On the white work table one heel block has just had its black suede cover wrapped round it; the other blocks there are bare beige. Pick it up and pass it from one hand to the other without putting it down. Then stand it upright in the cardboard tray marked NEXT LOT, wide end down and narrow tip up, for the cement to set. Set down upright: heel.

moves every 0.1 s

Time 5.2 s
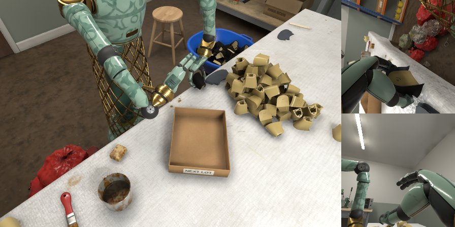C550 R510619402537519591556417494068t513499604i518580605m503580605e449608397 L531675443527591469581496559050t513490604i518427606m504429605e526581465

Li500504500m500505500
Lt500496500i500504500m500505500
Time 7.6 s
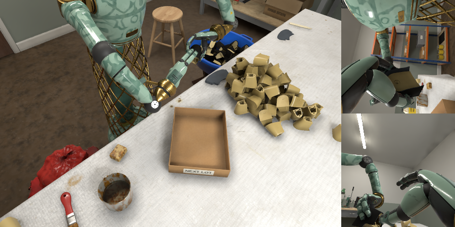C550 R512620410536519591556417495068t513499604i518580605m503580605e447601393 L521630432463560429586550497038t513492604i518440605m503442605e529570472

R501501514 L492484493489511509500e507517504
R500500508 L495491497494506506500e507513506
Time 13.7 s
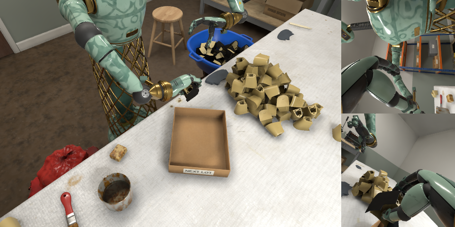C550 R517634390549575544577439519038t512506604i518556606m503556605e442583387 L526618441451548428581556483069t512502604i518420606m503420605e535570486

R502515480484507506500
R502516480483507506500
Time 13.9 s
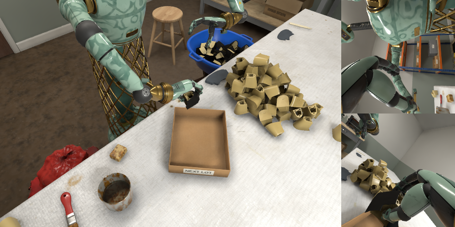C550 R518639383546584529582447523038t512506604i518556606m503556605e443583388 L526618441451548428581556483069t512502604i518420606m503420605e535570486

R502518482483507507500
R502520484484507507500
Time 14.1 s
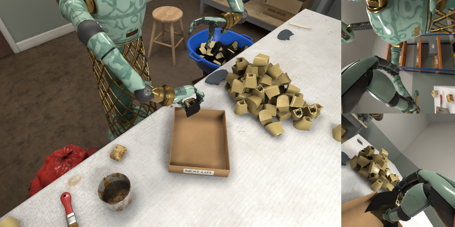C550 R519643378542589515586455525038t512506604i518556606m503556605e444583388 L526618441451548428581556483069t512502604i518420606m503420605e535570486

R502522487484506507500
R502521491484507506500
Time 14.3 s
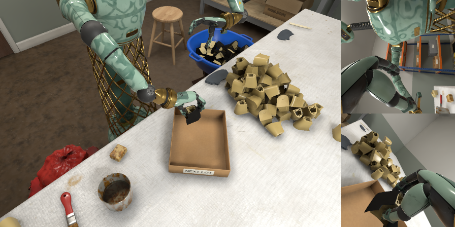C550 R519648374538593502589463526038t512506604i518556606m503556605e446584389 L526618441451548428581556483069t512502604i518420606m503420605e535570486

R501518497484507506500
R498512500488505505500
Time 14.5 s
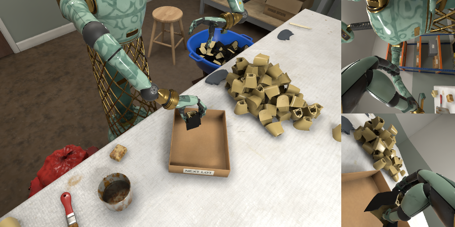C550 R520653373533594489592470525038t512506604i518556606m503556605e446585390 L526618441451548428581556483069t512502604i518420606m503420605e535570486

hold
hold
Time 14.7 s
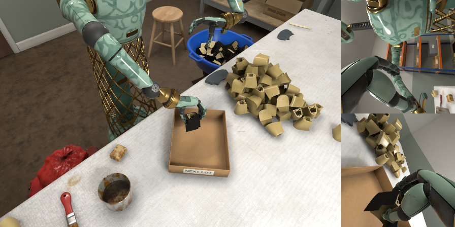C550 R520654372531594484593473524038t512506604i518556606m503556605e446585389 L526618441451548428581556483069t512502604i518420606m503420605e535570486

R497500502500500500500
hold
hold
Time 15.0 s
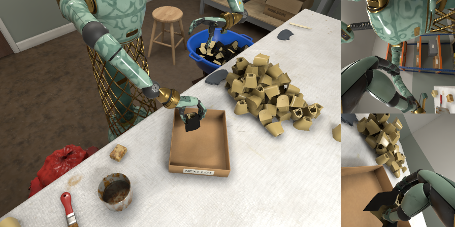C550 R520654372531594484593473525038t512506604i518556606m503556605e446585389 L526618441451548428581556483069t512502604i518420606m503420605e535570486

hold
R496512503502500501500
